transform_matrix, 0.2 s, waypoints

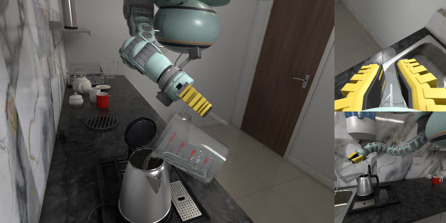R 240 583 366, -55 66 -50, 54 74 39, 13. Camera 496 925 530, -39 -83 -39, -92 39 8
matrix: -0.633 0.544 -0.552 0.240 0.061 0.745 0.665 0.583 0.772 0.387 -0.504 0.366; gripper: 0.013

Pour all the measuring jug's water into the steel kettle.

matrix: -0.606 0.555 -0.569 0.245 0.024 0.728 0.685 0.580 0.795 0.401 -0.455 0.371; gripper: 0.005
